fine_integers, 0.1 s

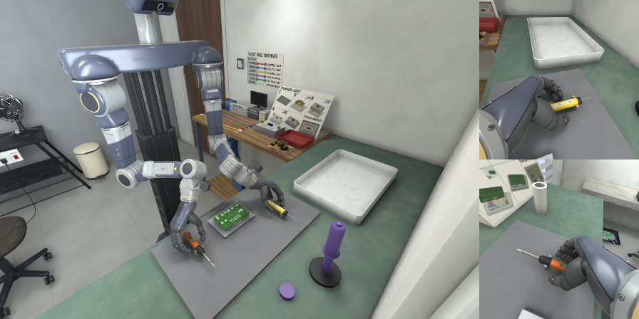R 457 -170 45, 44 10 -89, 1 -99 -10, 41, tips 15 19 124, 21 75 126, 5 76 126, -13 75 122, -28 78 109. L 531 148 43, 61 -8 -79, 0 -99 11, 42, tips 15 -18 125, 24 -75 125, 7 -75 125, -10 -41 62, -21 -40 56. Base. Camera 897 -365 631, -63 58 -52, 68 73 -2
45714,-16964,4539,-29601,201,-6912,4142,1546,1889,12450,2078,7508,12567,452,7554,12591,-1281,7473,12168,-2779,7785,10871,53090,14809,4305,28766,560,9844,4176,1509,-1842,12459,2374,-7545,12536,650,-7492,12498,-988,-4054,6245,-2144,-3966,5577,0,0,0

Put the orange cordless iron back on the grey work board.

45711,-16994,4521,-29606,208,-6906,4219,1558,1830,12451,2074,7529,12564,456,7585,12588,-1279,7554,12172,-2767,7844,10861,53105,14806,4306,28764,562,9847,4264,1521,-1752,12451,2371,-7565,12533,647,-7521,12494,-989,-4090,6480,-2061,-3853,5819,1,-1,-1
